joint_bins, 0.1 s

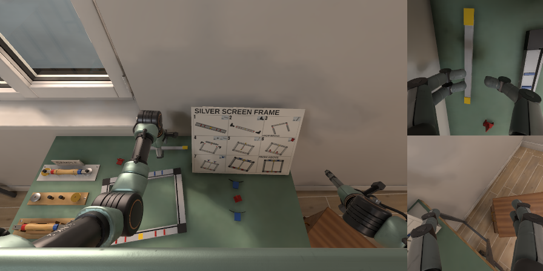R joints -47 60 126 -7 -64 -162, 337 -485 153, 50 -46 -73, -77 -63 -13, 126, tips 0 -75 146, 12 74 147, -12 74 147. L joints 23 -6 65 -6 -81 3, 565 184 44, 11 0 -99, -99 -1 -11, 28, tips 0 24 129, 12 -22 131, -12 -22 130. Torso joints 871. Base. Head 0 56. Camera 124 -1 801, 56 0 -83, 0 -100 0

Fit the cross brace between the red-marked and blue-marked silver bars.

128 128 128 128 128 128 255 128 128 128 128 128 128 128 128 128 131 128 123 129 129 127 57 128 128 128 128 128 128 128 128 128 128 128 128 128 128 128
